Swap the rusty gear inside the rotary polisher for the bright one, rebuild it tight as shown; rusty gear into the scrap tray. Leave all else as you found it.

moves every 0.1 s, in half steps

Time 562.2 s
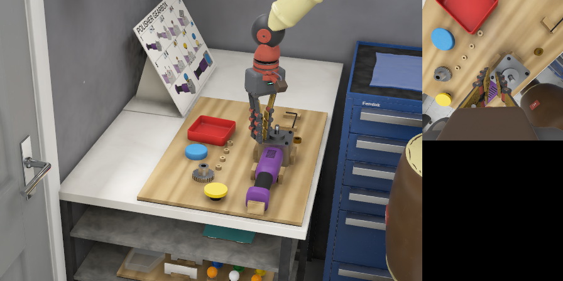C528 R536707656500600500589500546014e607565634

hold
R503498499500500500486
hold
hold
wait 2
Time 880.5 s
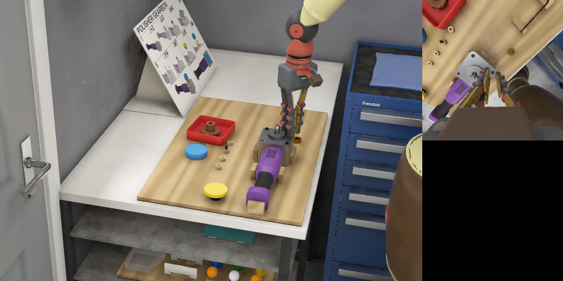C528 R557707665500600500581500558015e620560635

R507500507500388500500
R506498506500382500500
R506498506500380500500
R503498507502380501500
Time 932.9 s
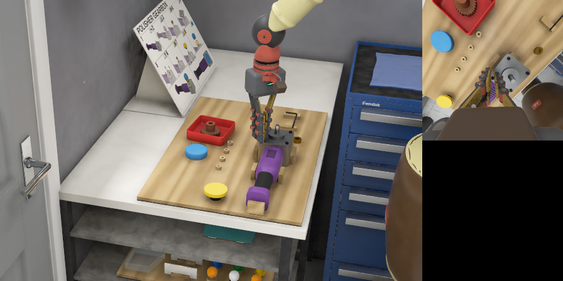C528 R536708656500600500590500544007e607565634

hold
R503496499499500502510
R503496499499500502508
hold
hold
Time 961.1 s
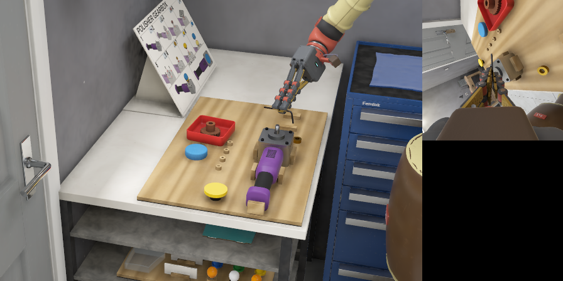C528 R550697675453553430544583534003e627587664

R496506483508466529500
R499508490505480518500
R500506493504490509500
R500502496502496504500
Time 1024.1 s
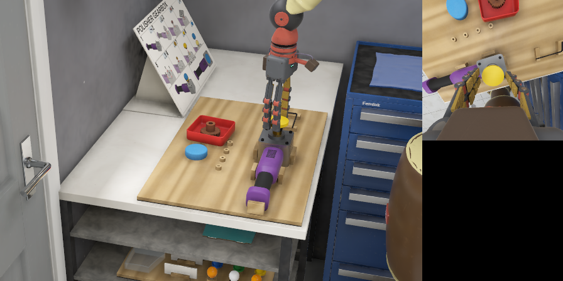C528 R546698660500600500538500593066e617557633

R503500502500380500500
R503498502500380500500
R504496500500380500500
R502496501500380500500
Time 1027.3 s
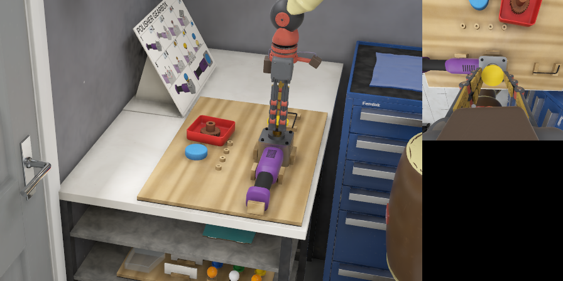C528 R547698660500600500526500597053e617557633

R500498500500620500500
R500498500500620500500
R500498500500620500500
R500498500500620500500
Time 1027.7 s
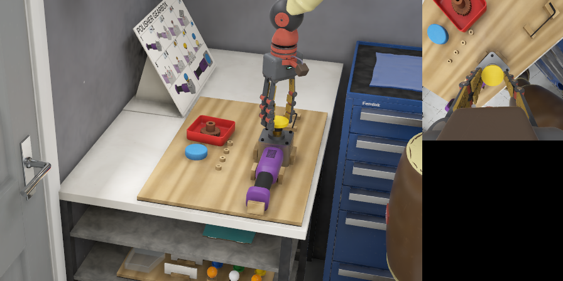C528 R547699660500600500589500545053e617557633

R500498500500620500500
R502498501500620500500
R502498501500620500500
R502498501500620500500
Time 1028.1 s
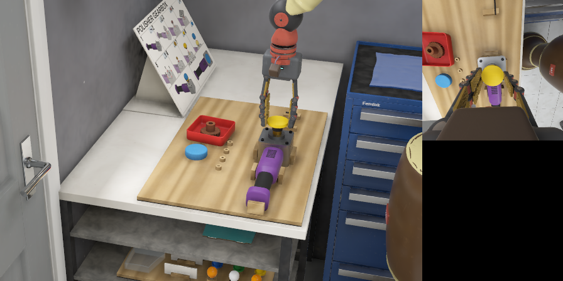C528 R546699660500600500593500463053e617557633

R502498501500620500500
R502498501500620500500
R502498501500620500500
R502498501500618500500
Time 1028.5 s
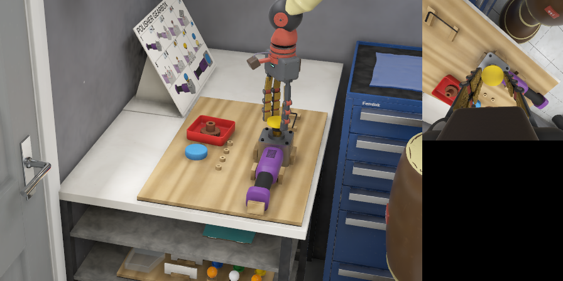C528 R546699660500600500535500406053e617558634

R502498501500612500500
R502496501500574500500
hold
hold
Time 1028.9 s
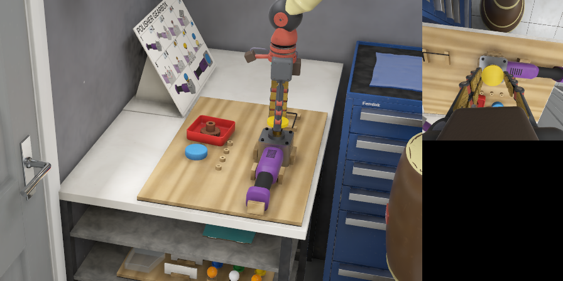C528 R546699660500600500493500400053e617558634

hold
R503496499500500500513
hold
hold
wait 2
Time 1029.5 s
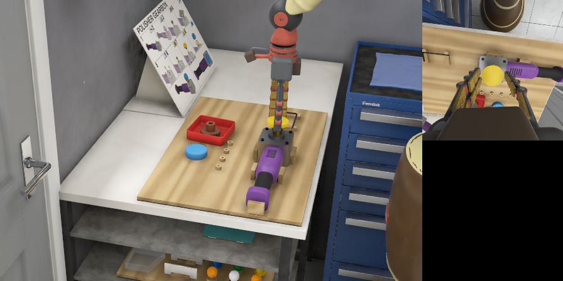C528 R546698660500600500492500400065e617558634

hold
R502498501500474500500
R502498501500430500500
R503498499500396500500
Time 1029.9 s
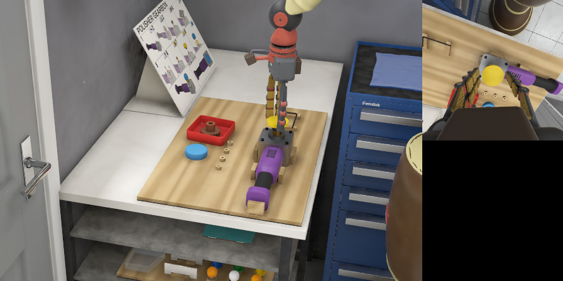C528 R546699660500600500523500403067e617558634

R503498499500382500500
R503498499499380502500
R503496499499380502500
R504496500500380500500
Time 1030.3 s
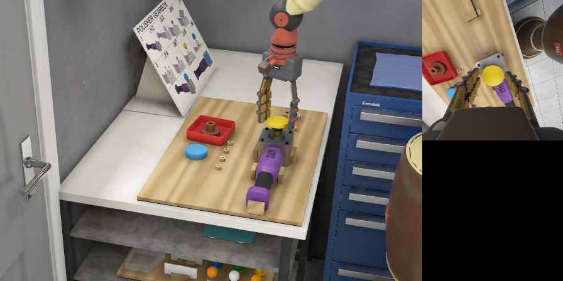C528 R546699660500600500588500452067e617558634

R504496500500380500500
R503498499500380500500
R503498499500382500500
R503496499500382500500
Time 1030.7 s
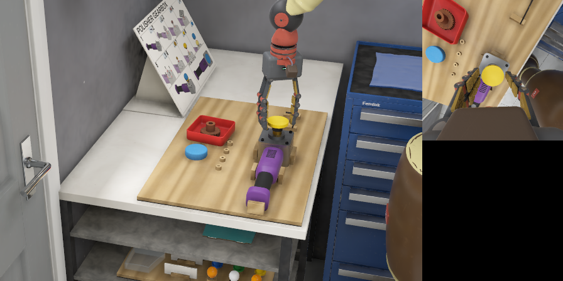C528 R546699660500600500594500534067e617558633

R502496501500380500500
R502496501500380500500
R503498502500380500500
R503498502500380500500
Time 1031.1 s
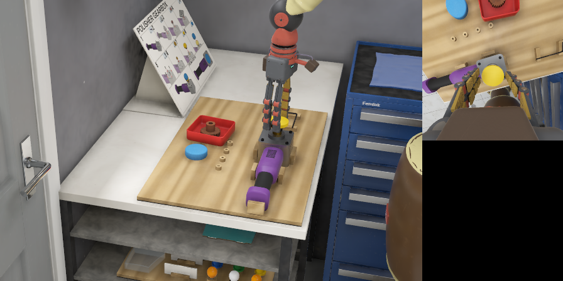C528 R546699660500600500537500593067e617558633

R502498501500380500500
R502496501500382500500
R503496499500382500500
R502496501499380502500
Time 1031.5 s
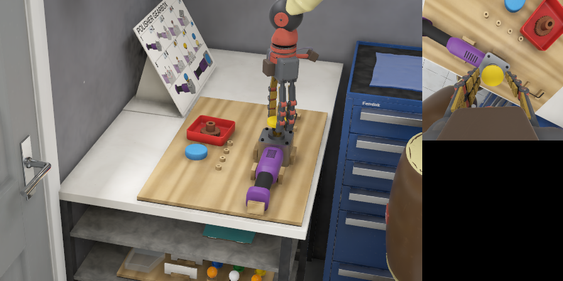C528 R547699660500600500456500590067e617558633

R502498501499380502500
R502498501500380500500
R502498501502380501500
R500496500500406500500
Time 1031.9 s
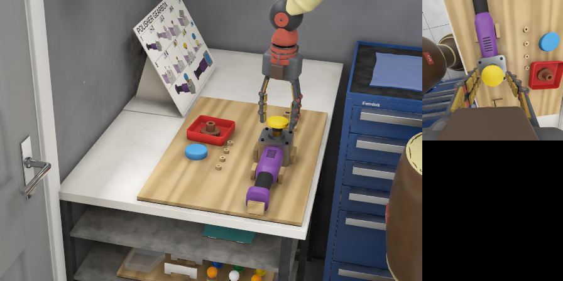C528 R546699661500600500404500527067e617558634

R503496499500452500500
R503496499500486500500
hold
hold
R502498501500502500475
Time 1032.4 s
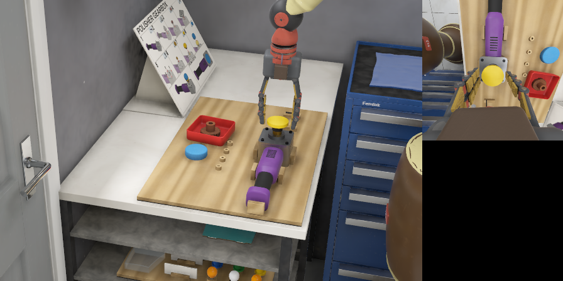C528 R546699660500600500401500515067e617558633

hold
hold
hold
hold
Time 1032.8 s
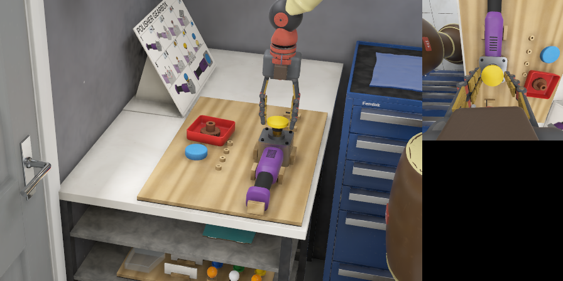C528 R546699660500600500401500516056e617558634

hold
hold
hold
hold
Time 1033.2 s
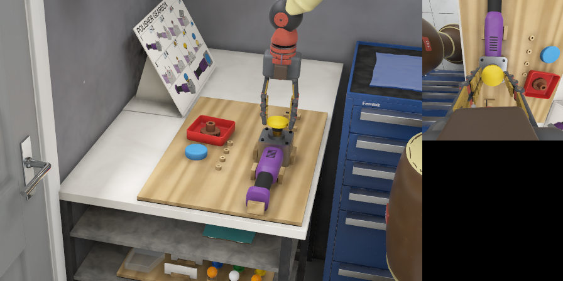C528 R546699661500600500401500516054e617558634

hold
R503496499500508500500
R503496499500546500500
R503496499500590500500
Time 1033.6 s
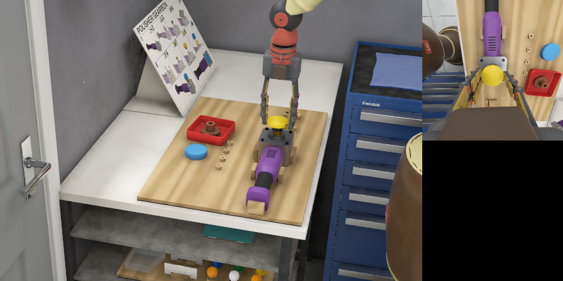C528 R546699661500600500404500527053e617558634

R503496499500614500500
R503496499500618500500
R503496499502620501500
R503496499502620501500
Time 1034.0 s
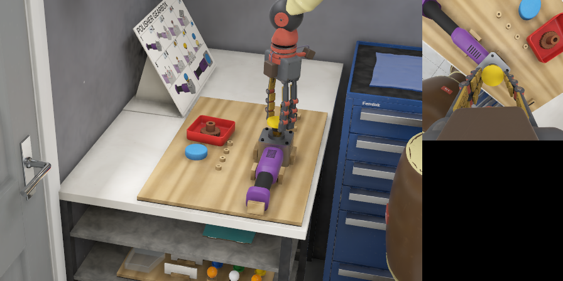C528 R547699660500600500454500589053e618558634

R501496498500620500500
R501496498500620500500
R501496498500620500500
R501496498500620500500
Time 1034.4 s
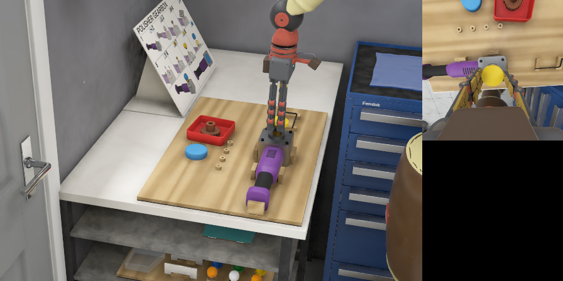C528 R547699660500600500536500593053e618558633

R501496498500620500500
R500496500500620500500
R500496500500620500500
R500496500500620500500
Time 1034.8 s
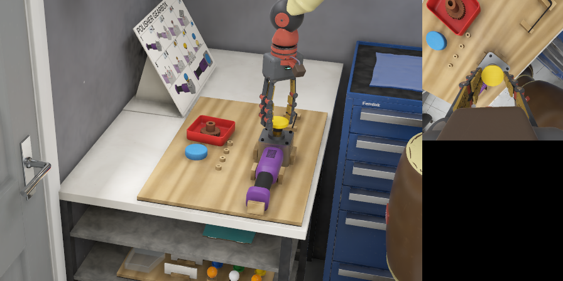C528 R546699660500600500594500535053e618558633

R500496500500618500500
R500496500500618500500
R502496501500620500500
R502496501500620500500
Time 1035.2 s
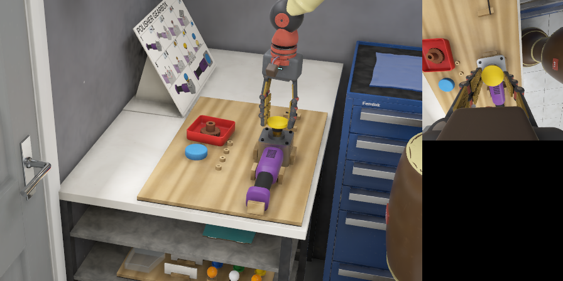C528 R546699660500600500589500454053e618558633

R502496501500620500500
R502496501500620500500
R502496501500620500500
R502496501500612500500
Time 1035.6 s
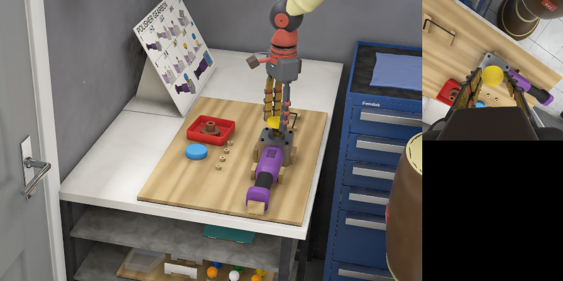C528 R546699660500600500526500403053e617558633

R502496501500576500500
hold
hold
hold
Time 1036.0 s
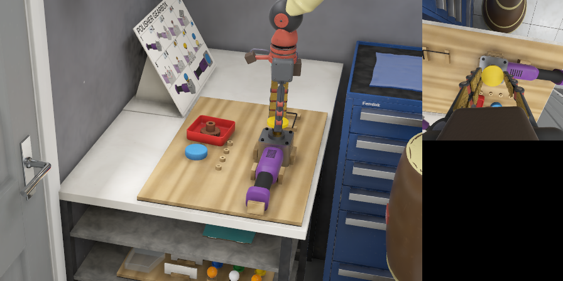C528 R546699660500600501496501400053e617558633

R502496501499508502529
hold
hold
hold
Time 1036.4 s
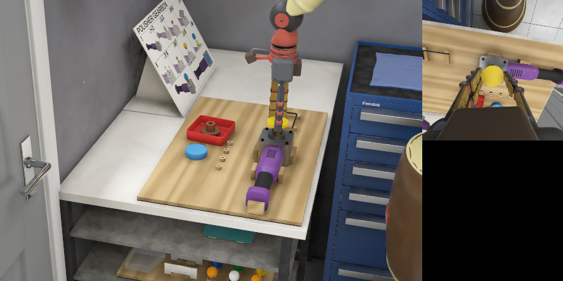C528 R546699660500600500495500400054e617558633

hold
hold
R503498499
hold
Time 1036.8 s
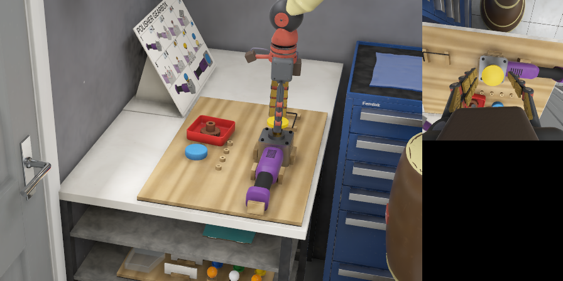C528 R546699660500600500493500400082e618558633

hold
hold
R500496500500498500500
R496494500500494500500
R481492500500486500500
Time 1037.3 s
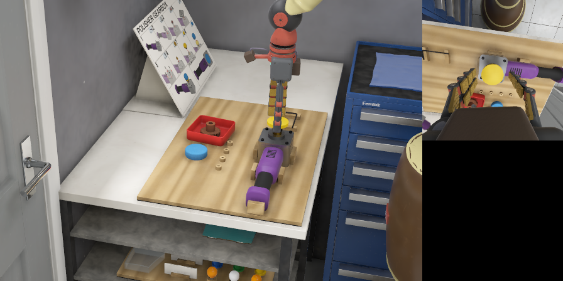C528 R545698660500600500495500400083e617558633

R464490501500474500500
R441490500500460500500
R419494501500446500500
R400502500500434500500
